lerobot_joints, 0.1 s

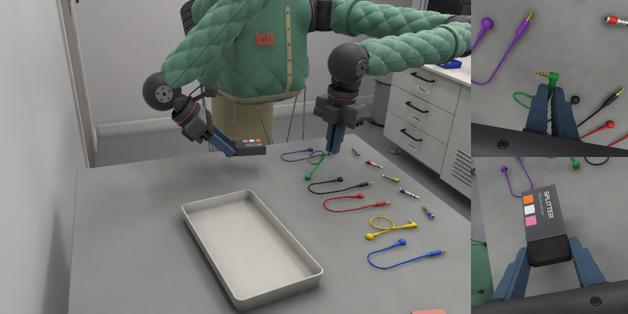R joints 124 -14 132 121 -93 -92 14, 632 -373 62, 21 68 -70, 96 -29 1, 46. L joints 91 16 -89 94 93 -89 11, 737 -141 62, -4 -4 -100, 92 38 -5, 6. Torso joints 533. Camera 1528 -729 526, -82 34 -46, 39 92 0
{"right_j1.pos": 123.8, "right_j2.pos": -14.4, "right_j3.pos": 131.7, "right_j4.pos": 121.1, "right_j5.pos": -93.5, "right_j6.pos": -92.3, "right_j7.pos": 13.7, "right_grip.pos": 42, "left_j1.pos": 90.7, "left_j2.pos": 15.6, "left_j3.pos": -89.2, "left_j4.pos": 94.5, "left_j5.pos": 92.8, "left_j6.pos": -88.7, "left_j7.pos": 11.2, "left_grip.pos": 6, "t1.pos": 532.7}

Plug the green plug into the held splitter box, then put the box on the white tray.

{"right_j1.pos": 127.0, "right_j2.pos": -13.7, "right_j3.pos": 131.3, "right_j4.pos": 119.1, "right_j5.pos": -93.5, "right_j6.pos": -94.4, "right_j7.pos": 19.1, "right_grip.pos": 33, "left_j1.pos": 91.1, "left_j2.pos": 16.1, "left_j3.pos": -85.1, "left_j4.pos": 93.2, "left_j5.pos": 98.3, "left_j6.pos": -88.0, "left_j7.pos": 23.2, "left_grip.pos": 0, "t1.pos": 531.4}
